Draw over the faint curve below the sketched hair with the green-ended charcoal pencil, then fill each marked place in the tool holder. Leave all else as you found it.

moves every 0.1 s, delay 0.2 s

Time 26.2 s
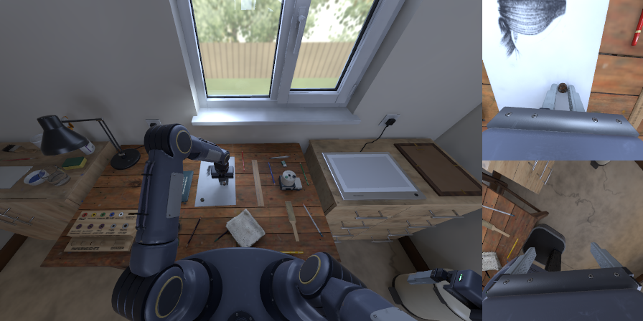C550 R613630248500600500564500423110e546541220 L473696373500600500600500501029e449576330 E500550

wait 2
L495484499
L489469497500499500500
L475464492500498500500
L462469488500497500500
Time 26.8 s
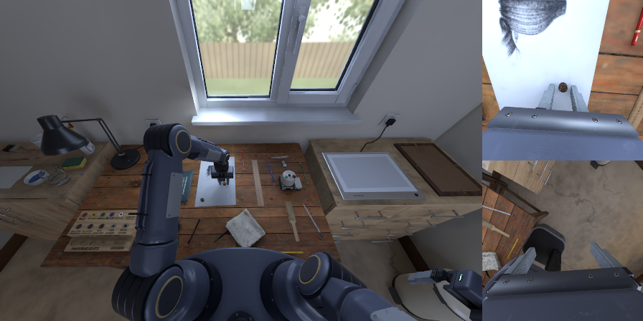C550 R613630248500600500564500423110e546541220 L472693372500600500600500500031e448574329 E500550

L452472486500495500500
L448473484500495500500
L445473484500495500500
L444473483500495500500
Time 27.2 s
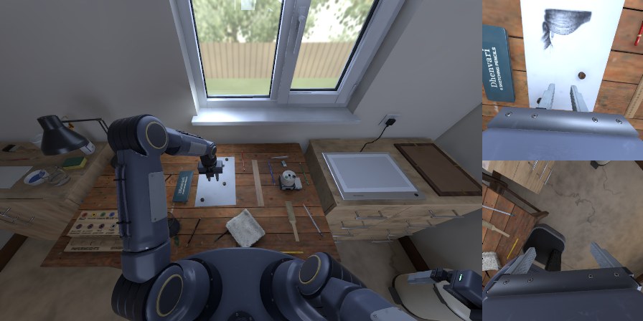C550 R613630248500600500564500423110e546541220 L457679369500600500600500505031e437562320 E500550

L447474481499495500500
L448474477499494500500
L452475473500494500500
L453474467500493501500
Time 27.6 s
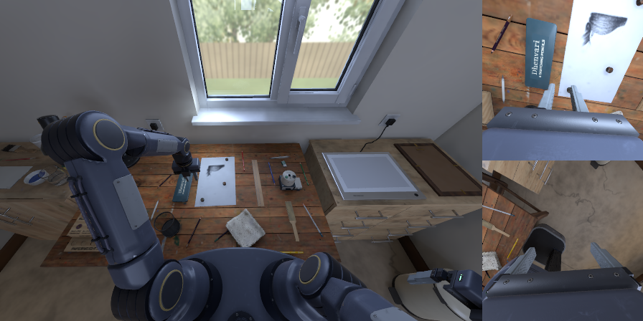C550 R613630248500600500564500423110e547541220 L433668361500600500599500513031e423553307 E500550

L455474465500493501500
L455474464499493500500
L457476463499493500500
L459477461500493500500
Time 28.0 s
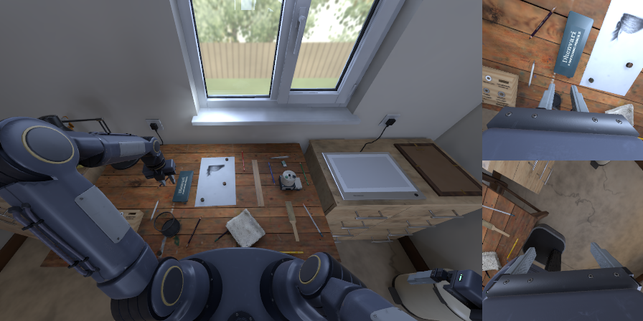C550 R613630248500600500564500423110e547541220 L413656348500600501597500523031e415545290 E500550

L463478457500492500500
L466479454500492500500
L468480450499492500500
L470481450499492501500
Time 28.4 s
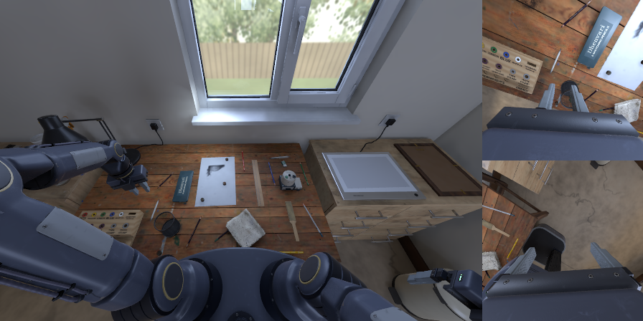C550 R613630248500600500564500423110e547541220 L395646331500600501594499534031e413540272 E500550

L473482448499491501500
L476483445500491500500
L481486442500491500500
L486488440499490500500
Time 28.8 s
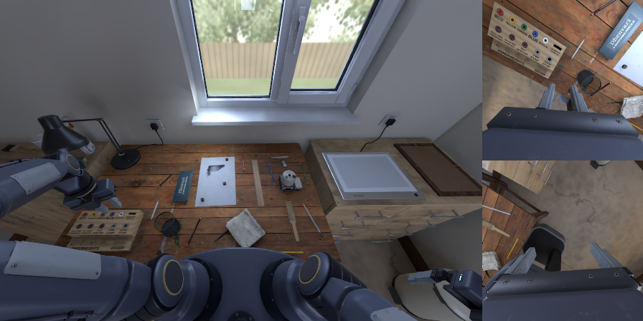C550 R613630248500600500564500423110e547541220 L382638310500600500589500545031e417537254 E500550

L489489439499490500500
L493491439499489500500
L499493440499488500500
L504494439499488500500
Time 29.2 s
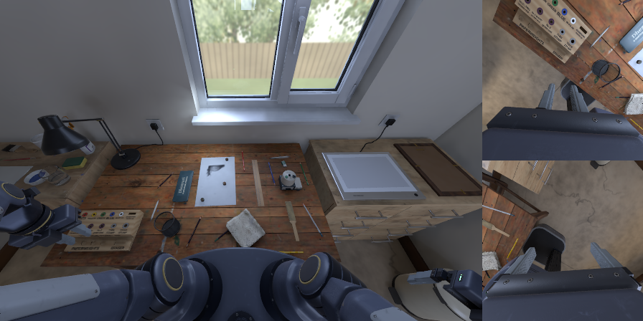C550 R613630248500600500564500423110e547541220 L375633284500600501582499558031e426537238 E500550

L508495439500487500500
L509497443499488500500
L506498465499492500500
L502499490
